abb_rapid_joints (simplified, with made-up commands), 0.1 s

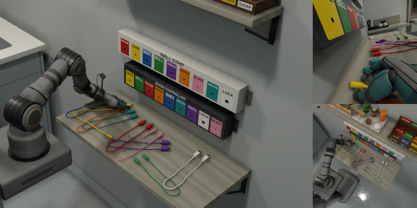R joints -13 64 20 85 86 -78 32, 583 65 12, 81 -22 -55, -26 -96 1, 14, tips 12 20 105, 14 57 106, 6 37 55. Torso joints 574. Base. Camera -531 -1205 1139, 60 58 -55, 71 -70 3
MoveAbsJ [-12.6,63.6,20.4,84.9,86.2,-78.1,31.6], v10, fine, tool0;
g_MoveTo 13.8;
Set_thumb [12.5,20.3,104.5];
Set_index [13.6,56.8,105.7];
Set_middle [5.8,36.6,54.9];
Set_torso [574.3];
Set_base [0.0,0.0,0.0];

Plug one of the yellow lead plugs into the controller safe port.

MoveAbsJ [-12.9,64.6,20.1,84.4,85.9,-77.9,32.6], v50, fine, tool0;
g_MoveTo 12.9;
Set_thumb [12.6,21.0,104.5];
Set_index [12.5,57.2,105.8];
Set_middle [4.9,37.3,64.2];
Set_base [0.1,0.1,0.0];
